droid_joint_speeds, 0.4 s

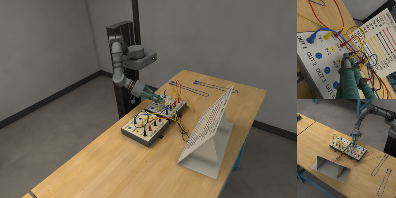R joints 96 -48 54 99 -71 -67 -40, 545 -335 91, 80 37 -48, 43 21 88, 13. Torso joints 764. Base. Camera 1163 -1201 832, -53 64 -56, 79 61 -5

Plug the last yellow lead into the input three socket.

[-0.03, -0.01, -0.06, 0.03, -0.09, 0.14, 0.02, 1.00, 0.000, 0.000, 0.000, 0.000]
